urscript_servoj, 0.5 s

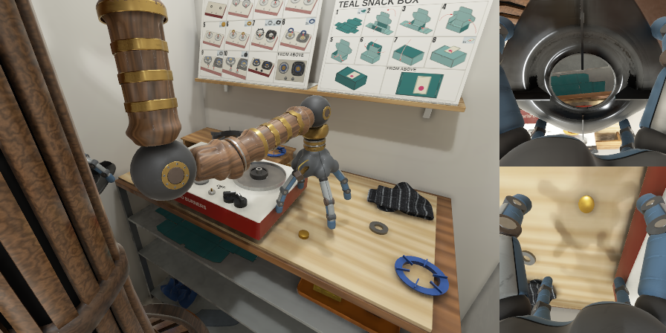R joints -1 -15 47 110 5 -97 -61, 281 -590 899, -4 -10 -99, 95 30 -7, 195, tips 0 -110 178, 113 2 177, 2 111 178, -110 0 179. L joints -5 -49 -6 138 0 -80 -71, 218 165 945, 14 -10 -98, -17 98 -12, 195, tips 0 126 167, 127 0 167, 0 -127 167, -127 0 167. Torso joints 616. Base. Camera -374 -473 1362, 88 11 -47, 12 -99 -1
servoj([-0.0235, -0.2629, 0.8136, 1.9191, 0.0903, -1.6896, -1.0675]) # right
rq_move(0) # right
set_thumb([0.000, -0.110, 0.178]) # right
set_index([0.113, 0.002, 0.177]) # right
set_middle([0.002, 0.111, 0.178]) # right
set_ring([-0.110, 0.000, 0.179]) # right
servoj([-0.0869, -0.8508, -0.1056, 2.4095, 0.0004, -1.4045, -1.2408]) # left
rq_move(0) # left
set_thumb([0.000, 0.126, 0.167]) # left
set_index([0.127, 0.000, 0.167]) # left
set_middle([0.000, -0.127, 0.167]) # left
set_ring([-0.127, 0.000, 0.167]) # left
set_torso([0.616])
set_base([0.000, 0.000, 0.0000])

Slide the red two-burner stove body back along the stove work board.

servoj([-0.0293, -0.2685, 0.7775, 1.9315, 0.1039, -1.7051, -1.0341]) # right
set_index([0.121, 0.010, 0.174]) # right
set_middle([0.010, 0.122, 0.173]) # right
servoj([-0.0869, -0.8506, -0.1041, 2.4109, 0.0023, -1.4063, -1.2417]) # left
set_thumb([-0.006, 0.084, 0.178]) # left
set_index([0.060, -0.001, 0.180]) # left
set_middle([0.002, -0.062, 0.180]) # left
set_ring([-0.065, 0.000, 0.179]) # left
set_base([0.000, 0.000, -0.0001])
